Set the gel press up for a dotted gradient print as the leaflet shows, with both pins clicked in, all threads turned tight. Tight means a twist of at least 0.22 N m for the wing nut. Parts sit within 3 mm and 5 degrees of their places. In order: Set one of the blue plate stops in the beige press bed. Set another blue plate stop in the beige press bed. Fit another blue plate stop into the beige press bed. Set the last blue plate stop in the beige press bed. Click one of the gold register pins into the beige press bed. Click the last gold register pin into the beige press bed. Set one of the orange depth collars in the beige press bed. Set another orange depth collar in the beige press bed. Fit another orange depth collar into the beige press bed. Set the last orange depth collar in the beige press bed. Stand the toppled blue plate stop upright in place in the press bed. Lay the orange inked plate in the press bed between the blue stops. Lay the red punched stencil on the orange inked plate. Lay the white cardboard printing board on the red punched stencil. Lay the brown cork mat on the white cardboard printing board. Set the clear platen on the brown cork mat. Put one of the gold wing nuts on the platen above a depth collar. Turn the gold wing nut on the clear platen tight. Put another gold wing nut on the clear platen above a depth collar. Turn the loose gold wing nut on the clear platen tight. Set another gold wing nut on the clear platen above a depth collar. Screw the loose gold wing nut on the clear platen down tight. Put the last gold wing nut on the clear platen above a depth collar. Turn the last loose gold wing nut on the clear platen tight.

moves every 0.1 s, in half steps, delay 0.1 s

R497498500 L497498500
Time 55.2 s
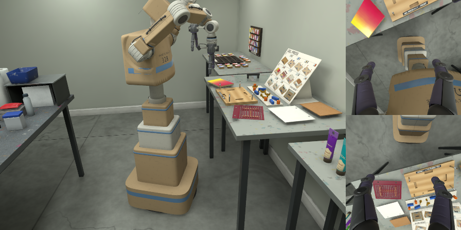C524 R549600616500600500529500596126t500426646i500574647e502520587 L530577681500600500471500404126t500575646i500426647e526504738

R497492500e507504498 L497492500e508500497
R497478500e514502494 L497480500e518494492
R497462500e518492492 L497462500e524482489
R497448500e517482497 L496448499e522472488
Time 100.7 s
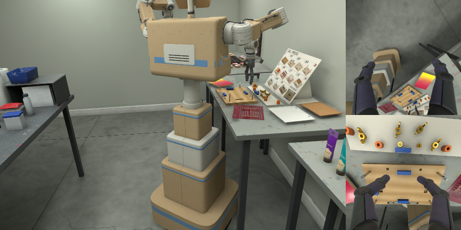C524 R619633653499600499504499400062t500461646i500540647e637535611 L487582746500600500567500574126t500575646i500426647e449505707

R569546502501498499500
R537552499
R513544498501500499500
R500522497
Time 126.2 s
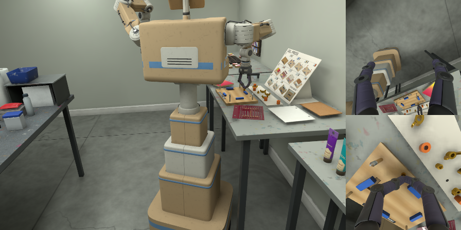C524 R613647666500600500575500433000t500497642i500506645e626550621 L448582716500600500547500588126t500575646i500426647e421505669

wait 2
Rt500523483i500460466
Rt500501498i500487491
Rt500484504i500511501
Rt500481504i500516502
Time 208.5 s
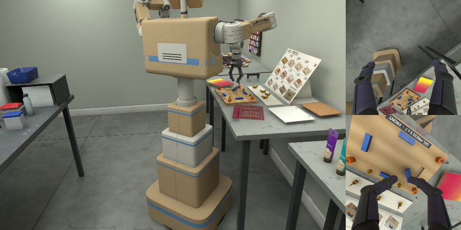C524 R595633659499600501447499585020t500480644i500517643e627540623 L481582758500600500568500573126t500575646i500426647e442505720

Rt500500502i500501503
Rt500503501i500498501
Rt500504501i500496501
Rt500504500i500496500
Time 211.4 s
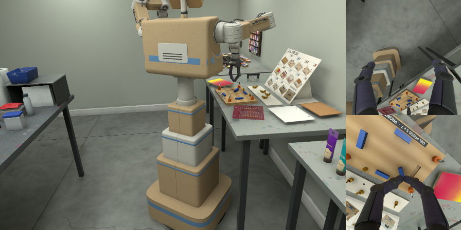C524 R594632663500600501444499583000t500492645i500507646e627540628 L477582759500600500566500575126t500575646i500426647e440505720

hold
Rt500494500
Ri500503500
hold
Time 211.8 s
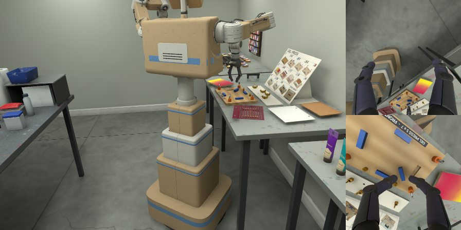C524 R594632663500600501444499583026t500478646i500520647e627540628 L477582759500600500566500575126t500575646i500426647e440505720

hold
Rt500501500i500499499
hold
Ri500499500
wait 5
R510498501500486500500
R517502505500472500500
R523510508499464499500
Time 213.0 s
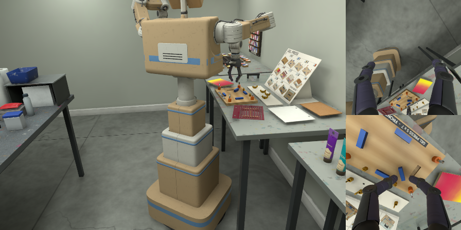C524 R595633664500600501442499581025t500479646i500520647e627540627 L477582759500600500566500575126t500575646i500426647e440505720

R521520506499464499500
R513534504500476500500
R506542500500488500500
R501528496
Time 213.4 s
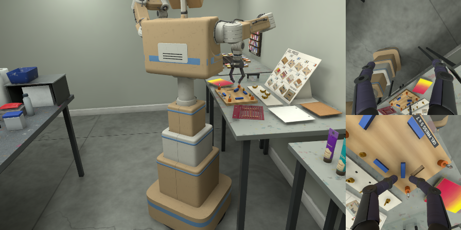C524 R599637665500600500425500566025t500479646i500520647e627542628 L477582759500600500566500575126t500575646i500426647e440505720

hold
hold
R500498497
hold
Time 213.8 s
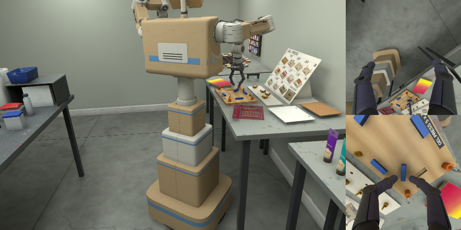C524 R599641665500600499424500565025t500479646i500520647e627545628 L477582759500600500566500575126t500575646i500426647e440505720

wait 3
R500516497503500500500
R500534497
R500538497
R501530499
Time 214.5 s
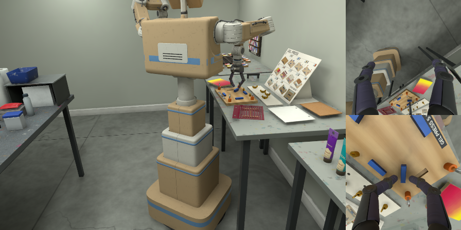C524 R599644665500600500424500565025t500479646i500520647e627547628 L477582759500600500566500575126t500575646i500426647e440505720

R500516497
hold
hold
hold
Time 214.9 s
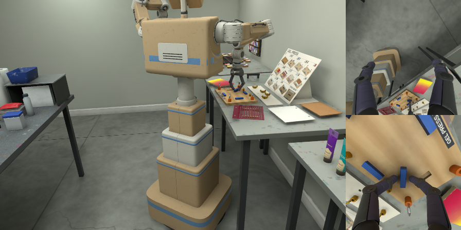C524 R599649665500600500424500565025t500479646i500520647e627550629 L477582759500600500566500575126t500575646i500426647e440505720

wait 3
R500476497500498500500t500488500i500512500
R500456497503492500500t500482500i500518500
R501462496506480500500t500484500e508468491
R501482496507470501500
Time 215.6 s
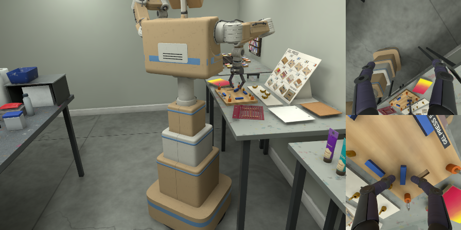C524 R599645666500600501422499563042t500470646i500528647e627548628 L477582759500600500566500575126t500575646i500426647e440505720

R501492496510464501500
R501494496510462501500
R501494496510460501500
R501496496510460501500
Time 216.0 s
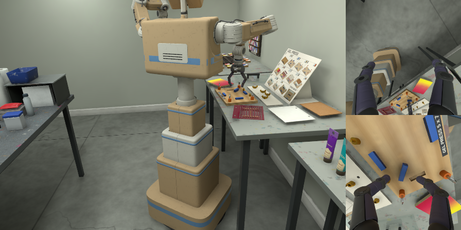C524 R599642665499600507410496543060t500461646i500538647e630545625 L477582759500600500566500575126t500575646i500426647e440505720

R501496496511462502500
R501496496511462502500
R501496496511462500500
R501496496511462500500
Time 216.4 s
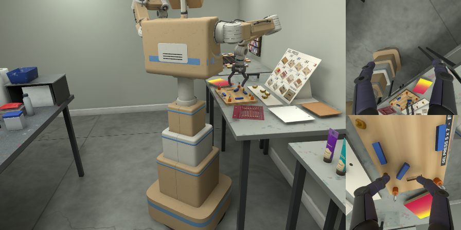C524 R599642665495599514401492515060t500461646i500538647e633545620 L477582759500600500566500575126t500575646i500426647e440505720

R501496496510462501500
R501496496511462502500e511498480
R501496496511462502500
R501496496511462502500
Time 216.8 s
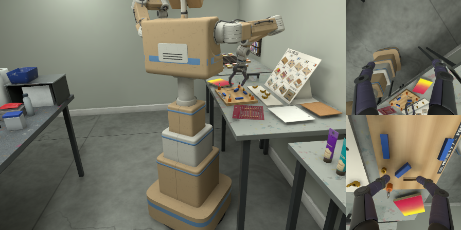C524 R600641665490598519401492488060t500461646i500538647e636544615 L477582759500600500566500575126t500575646i500426647e440505720

R501498496510462501500
R503498497511462500500
R503498497513462501500
R501498496513462504500
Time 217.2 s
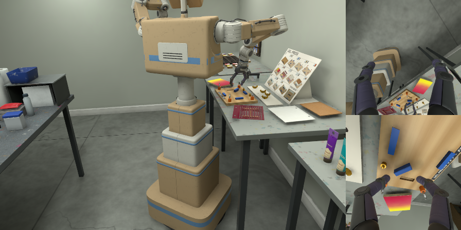C524 R600641665484596523408494461060t500461646i500538647e638545610 L477582759500600500566500575126t500575646i500426647e439505720

R501496496513462504500
R501498496514462502500
R503500497516462504500
R503502497516466506500
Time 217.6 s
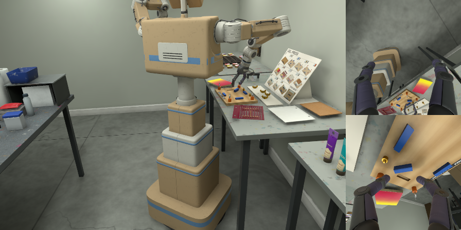C524 R600641665475593526422497437060t500461646i500538647e640546605 L477582759500600500566500575126t500575646i500426647e439505720

R501506496519476515500
R501510496523488522500
R503516494527494527500
R503518494525498529500
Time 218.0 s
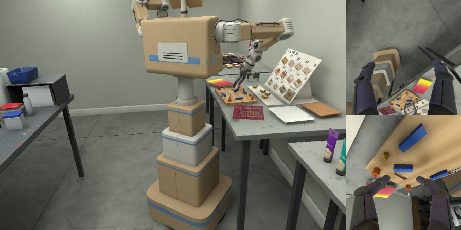C524 R600643665461586533435499424060t500461646i500538647e642550598 L477582759500600500566500575126t500575646i500426647e439505720

R504522496522500526500
R503526497518502519500
R500526497510502510500e497526500
R497524497
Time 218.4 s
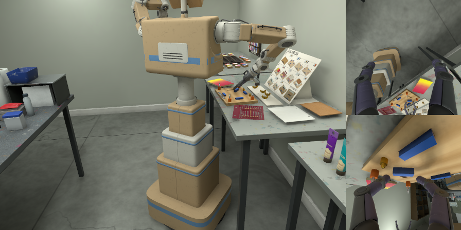C524 R600647665447572544436500423060t500461646i500538647e642559590 L477582759500600500566500575126t500575646i500426647e439505720

R499512499
R499504499500500500500
hold
hold
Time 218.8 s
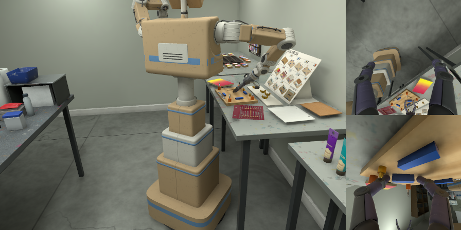C524 R600651665446571546435500424060t500461646i500538647e642561591 L477582759500600500566500575126t500575646i500426647e440505720

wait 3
Rt500505500i500495500
hold
Rt500505500
Rt500505500i500495500
Rt500505500i500495500
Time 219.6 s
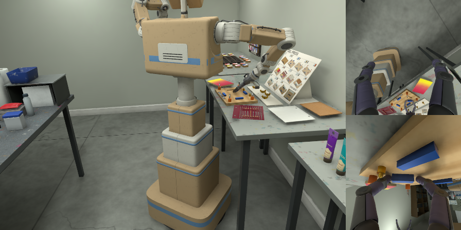C524 R600651664446571545435500424054t500466646i500536647e642561591 L477582759500600500566500575126t500575646i500426647e440505720

Rt500505500i500495500
Rt500505500i500495500
Rt500502499i500495499
Rt500508498i500486497
Rt500513496i500478494
